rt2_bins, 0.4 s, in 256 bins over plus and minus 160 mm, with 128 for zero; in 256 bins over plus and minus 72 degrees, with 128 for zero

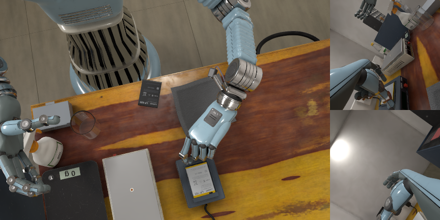R 540 -99 364, 35 93 12, 94 -35 -4, 108, tips 16 23 126, 25 155 127, 7 155 127, -11 156 122, -28 156 103. L 574 228 96, 35 8 -93, -51 85 -12, 38, tips 16 -45 128, 16 -129 128, 7 -70 82, -10 -63 72, -21 -61 63. Camera 668 110 979, -25 6 -97, 23 97 0

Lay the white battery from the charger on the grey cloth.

0 128 128 128 128 128 128 0 128 128 128 128 128 128 128 128 128 128 128 128 128 128 128 134 126 132 110 140 174 177 128 128 128 128 130 128 128 129 127 128 128 127 128 128 127
